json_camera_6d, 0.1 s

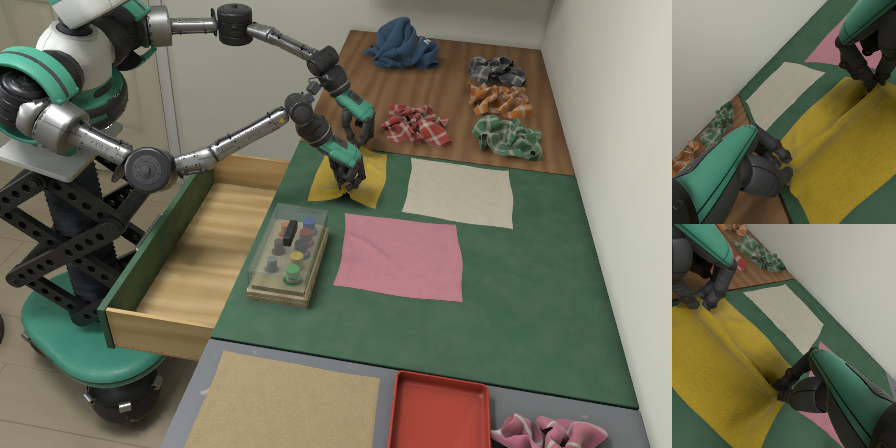R 14 -94 1383, -6 79 61, 100 2 7, 0, tips 11 45 124, 26 48 125, 6 62 125, -10 42 56, -22 42 51. L 51 -207 1533, -4 80 60, -93 -26 27, 0, tips 15 -42 122, 23 -53 126, 2 -50 123, -10 -43 56, -22 -42 51. Base. Camera 1643, 5 -79 -60
{"right": {"position": [0.014, -0.094, 1.383], "rotation": [-0.039, -0.613, 0.789, 0.998, 0.022, 0.066], "gripper": 0.000, "thumb": [0.011, 0.045, 0.124], "index": [0.026, 0.048, 0.125], "middle": [0.006, 0.062, 0.125], "ring": [-0.010, 0.042, 0.056], "little": [-0.022, 0.042, 0.051]}, "left": {"position": [0.051, -0.207, 1.533], "rotation": [-0.372, 0.547, -0.750, -0.927, -0.256, 0.273], "gripper": 0.000, "thumb": [0.015, -0.042, 0.122], "index": [0.023, -0.053, 0.126], "middle": [0.002, -0.050, 0.123], "ring": [-0.010, -0.043, 0.056], "little": [-0.022, -0.042, 0.051]}, "base": [0.000, 0.000, 0.000]}

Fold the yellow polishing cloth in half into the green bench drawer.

{"right": {"position": [0.015, -0.107, 1.372], "rotation": [-0.038, -0.612, 0.790, 0.998, 0.024, 0.066], "gripper": 0.000, "thumb": [0.019, 0.075, 0.110], "index": [0.018, 0.033, 0.118], "middle": [0.005, 0.050, 0.119], "ring": [-0.010, 0.043, 0.056], "little": [-0.021, 0.042, 0.051]}, "left": {"position": [0.051, -0.221, 1.524], "rotation": [-0.371, 0.548, -0.750, -0.927, -0.257, 0.272], "gripper": 0.000, "thumb": [0.018, -0.064, 0.112], "index": [0.020, -0.039, 0.119], "middle": [0.005, -0.040, 0.118], "ring": [-0.010, -0.043, 0.056], "little": [-0.021, -0.042, 0.051]}, "base": [0.000, 0.000, 0.000]}
